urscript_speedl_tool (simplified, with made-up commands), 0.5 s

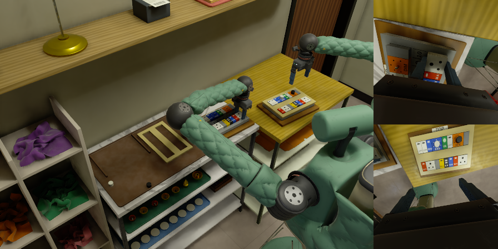R 594 1025 1516, 0 100 0, 81 0 58, 110. L 296 1233 1464, 0 100 1, 58 1 -81, 44. Base. Camera 2130, 0 67 75, 100 0 0

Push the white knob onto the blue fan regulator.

right: speedl(in_tool([0.000, 0.000, 0.000, 0.00, 0.00, 0.00]), a=5)
right: rq_move(0)
left: speedl(in_tool([0.000, -0.001, -0.010, 0.00, 0.00, 0.00]), a=5)
left: rq_move(126)
set_base([0.000, 0.000, 0.000])
